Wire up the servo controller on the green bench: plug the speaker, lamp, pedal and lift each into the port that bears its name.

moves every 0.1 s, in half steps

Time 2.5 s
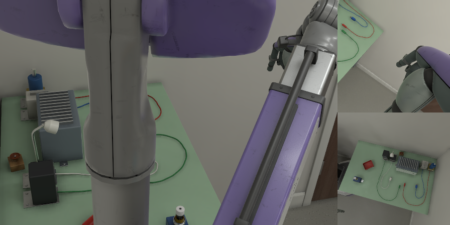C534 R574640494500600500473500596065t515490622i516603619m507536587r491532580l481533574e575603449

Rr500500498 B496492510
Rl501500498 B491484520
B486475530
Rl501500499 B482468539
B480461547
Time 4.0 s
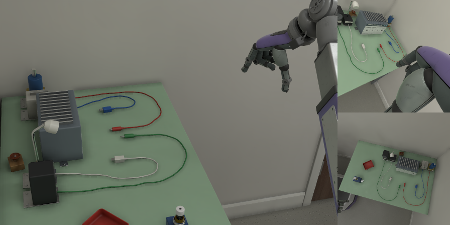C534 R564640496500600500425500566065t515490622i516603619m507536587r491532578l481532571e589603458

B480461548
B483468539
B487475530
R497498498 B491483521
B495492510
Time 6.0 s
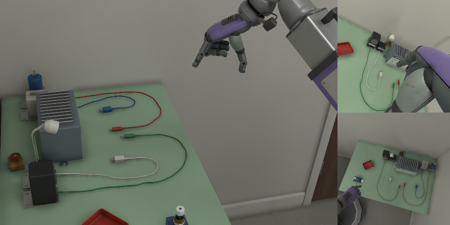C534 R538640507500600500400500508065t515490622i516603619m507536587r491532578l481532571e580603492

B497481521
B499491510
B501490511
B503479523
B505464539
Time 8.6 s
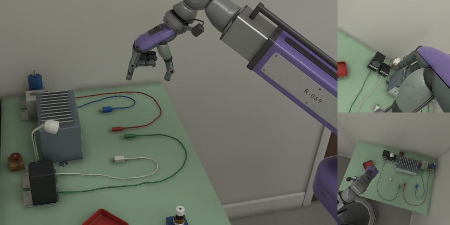C534 R494653511496599490401495490047t515502622i515593621m507536587r491532578l481532571e543617512

R462576545485538505500t500511488i500492494
R463576543485540505500t500509487i500490488
R464576542487540506500t501509490i501490485
R466578543487540506500t501509493i501490489
R466580543485538505500t501509495i501490495
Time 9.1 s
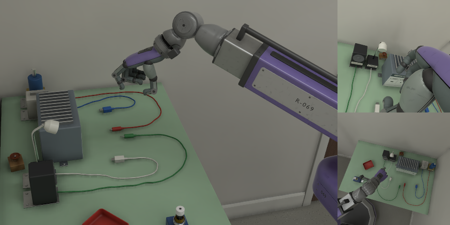C534 R484673521487597480403492524022t516519606i516577606m507536587r491532578l481532571e540635517

R469578542485538505500t501509497i501490499
R468578539487538506500t501510499i501493500
R469580537487540506500t501504500i501495500
R469580537485538505500i500496500
R469582537485538505500
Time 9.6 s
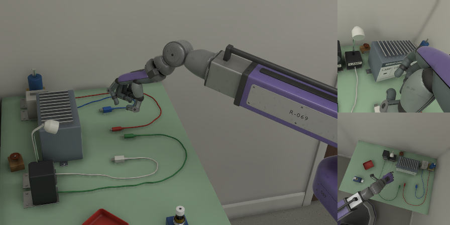C534 R477691530477594474415493552009t518528604i518567606m507536587r491532578l481532571e536649519

R469582537485540505500t500502499i500498499
R470582536485540505500t500500499i501497499
R471578534487538506500t500505498i501493497m500499497r500499497l501500498
R472576532488536505500t500501500i500501500m500501500r500499500l501500500
R479562525491528504500t500501501i500502501
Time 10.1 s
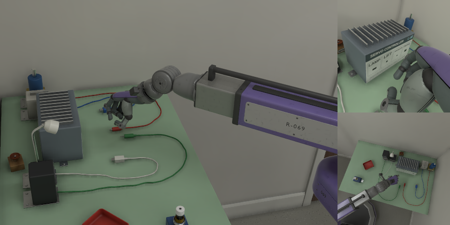C534 R469711539464589472436498577003t518531603i518562604m507536585r492531577l482532570e530667522

R485544517494520503500r500500501
R493522508496512502500
R498506503
hold
hold
hold
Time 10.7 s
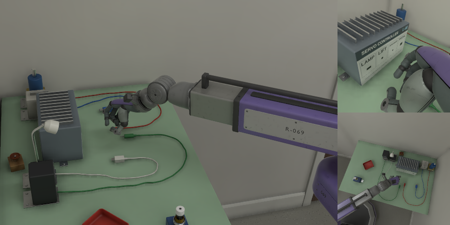C534 R467717541460587473444500583006t518530604i518565605m507537587r492531578l482532571e527672522

hold
hold
R501496498
hold
R503498499
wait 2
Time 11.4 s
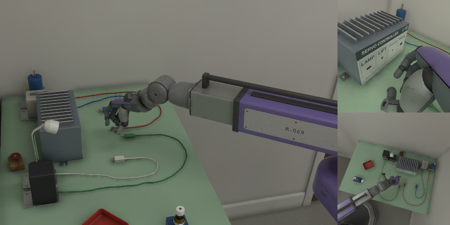C534 R467716541460587473444500583006t518530604i518565605m507537587r492531578l482532571e528672522

R510498511500504500500
R522500522498510499500
R540502542498518499500
R553508556498526499500
R565518571498532499500
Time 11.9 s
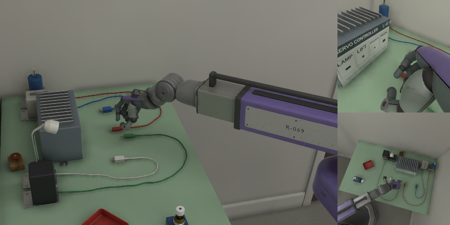C534 R475718550457587477456501590006t518530604i518565605m507537587r492531578l482532571e533673525

R568532574497536498500
R559550562498534496500
R543560546499530497500
R525556524
R512542512500508500500
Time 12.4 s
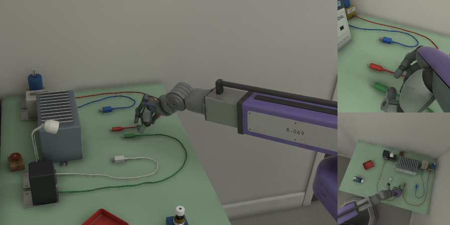C534 R486730563453587486477503597006t518530604i518565605m507537587r492531578l482532571e540682530

R503522502
hold
hold
hold
R494500499
R487504499501502498500
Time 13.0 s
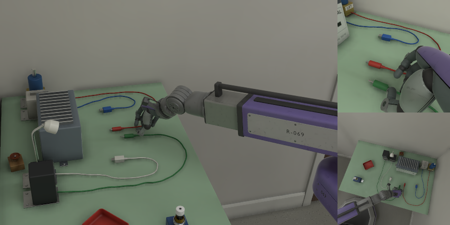C534 R485732563453587486478504597006t518530604i518565605m507537587r492531578l482532571e539684530

R478514499501504498500
R474524497500506500500
R480532498
R489536498500504500500
R496530500
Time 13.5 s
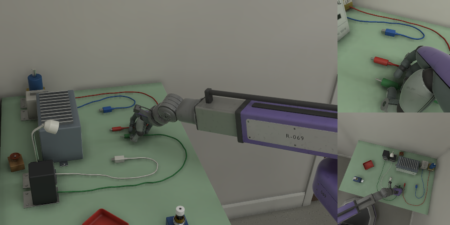C534 R481739563453588488481504598006t518530604i518565605m507537587r492531578l482532571e534689529

R498520499
R500510500
hold
Ri499501501
Ri499502501
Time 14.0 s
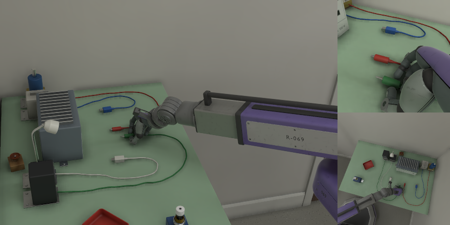C534 R481741563453588488481503598005t518530604i519564604m507537587r492531578l482532571e533692529

hold
R501502498t500504500i500498501
Rt500505500i500496501
R501500498
Rt500503500i500496500
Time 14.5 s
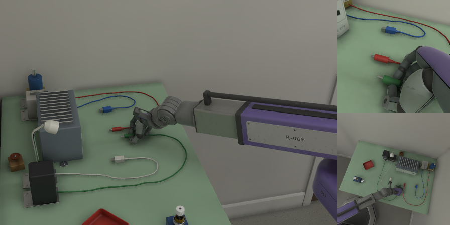C534 R481741563453588488482503598000t518534604i519560604m507537587r492531578l482532571e533691529

Rt500498500i500499500
Rt500502498i501496498m500499498r500500498l501500499
Rt500507496i501492496m500498496r500499496l501499496
Rt501510495i502490495m500498496r500499496l502499496
Rt500507497i501493497m500498496r500499496l502499496
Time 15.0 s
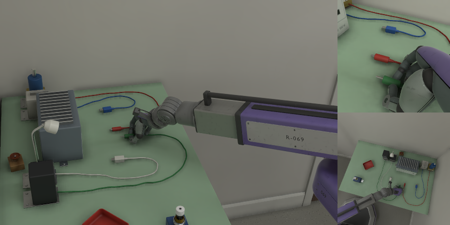C534 R481741563454588488482504598000t518535604i519558603m507535583r492530575l483531567e533691529

Rt500504498i500496498m500498496r500499496l502500496
Ri500496498m500498496r500499496l501499496
R500498500m500499496r500499496l501499496
R500488500t500504498i501495497m500499496r500499496l501500497
R499474502t500503498m500499496r500499496
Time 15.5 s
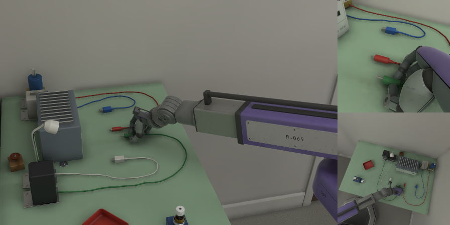C534 R481739563453588488482504598000t518536604i519559604m507533576r492529569l484530560e533690529

R490454501m500499496r500499496l500501498
R476442505500498500500m500500496r500500496
R453442509498496499500
R431454515496492500500
R413470518494490499500i501496498m500500499r500500497
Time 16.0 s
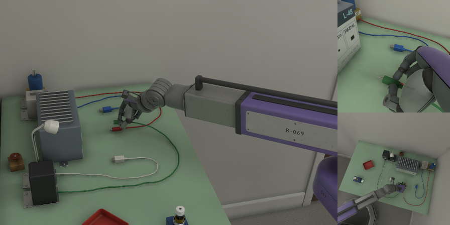C534 R470727565455588485478506597000t518536604i519559603m507533572r492529566l483531558e525681532

R408486518494490499500t500504497i501495497m500500498l500500499
R415498515497492498500t500503498i501496498
R428506509497494501500t500504497i501495498r499500497
R450508503t500505496i501494497
R469508498t500503497i500496498
